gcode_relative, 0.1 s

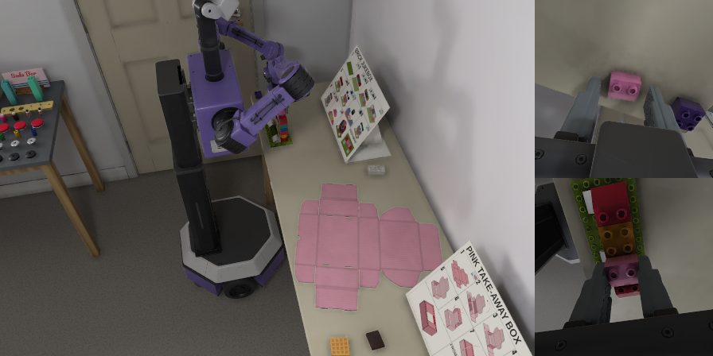R 298 49 139, 0 0 -100, 100 0 0, 30. L 330 327 29, 0 0 -100, -98 -19 0, 48. Base. Camera 2 -1501 1479, 9 66 -74, 98 -20 -5

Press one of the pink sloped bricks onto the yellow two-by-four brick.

T1 G91 G1 X0.0 Y0.0 Z0.0 A0.0 B0.0 C0.0 S20.5
T2 G91 G1 X0.2 Y0.0 Z-1.6
